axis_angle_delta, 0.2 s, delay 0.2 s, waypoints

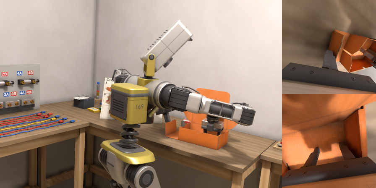R 439 -105 16, 14 5 -99, 32 -95 0, 64. L 350 155 54, 13 -38 -92, 30 -86 40, 0. Base. Camera -888 -1147 538, 60 78 -17, 80 -60 7

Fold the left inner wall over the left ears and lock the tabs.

right position: 0.0 -0.1 -1.0; rotation: -0.89 0.42 -0.17 0.4; gripper: 6.4
left position: 0.6 -1.7 1.0; rotation: -0.92 -0.39 0.03 0.8; gripper: 5.0
base: 0.0 0.0 0.0
